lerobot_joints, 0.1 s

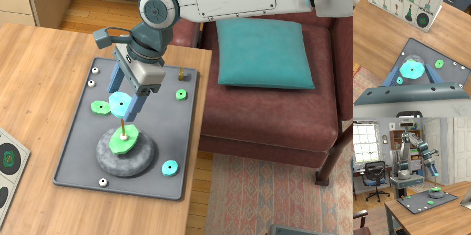R joints 5 32 -1 81 20 51 127, 699 -1 1071, 31 23 -92, 60 -80 0, 70. Torso joints 520. Camera 526 542 1747, 7 -61 -79, -98 -17 4
{"j1.pos": 4.7, "j2.pos": 32.0, "j3.pos": -0.9, "j4.pos": 80.7, "j5.pos": 20.1, "j6.pos": 51.5, "j7.pos": 127.2, "grip.pos": 64, "t1.pos": 519.9}

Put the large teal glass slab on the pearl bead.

{"j1.pos": 4.8, "j2.pos": 32.4, "j3.pos": -0.8, "j4.pos": 81.4, "j5.pos": 20.3, "j6.pos": 50.4, "j7.pos": 126.8, "grip.pos": 55, "t1.pos": 519.9}
